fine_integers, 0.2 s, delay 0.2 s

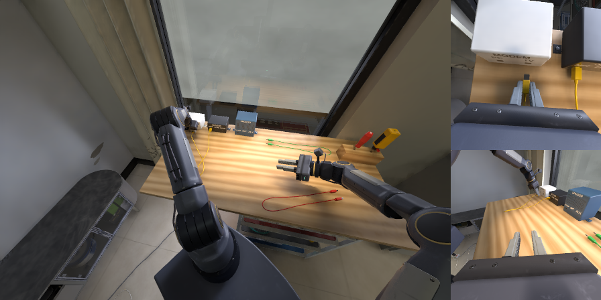R 489 185 149, -32 88 -34, 94 34 -1, 24. L 400 772 33, 35 25 -90, 57 -82 0, 14. Base. Camera 27 60 703, 46 48 -75, 73 -69 0
48927,18465,14895,-11579,-16427,-8019,2372,40030,77156,3315,-28069,-8841,-6376,1372,0,0,0

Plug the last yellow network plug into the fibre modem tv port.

48920,18464,14897,-11577,-16426,-8017,2372,40652,77575,3517,-28079,-8824,-6380,0,-5,11,-2
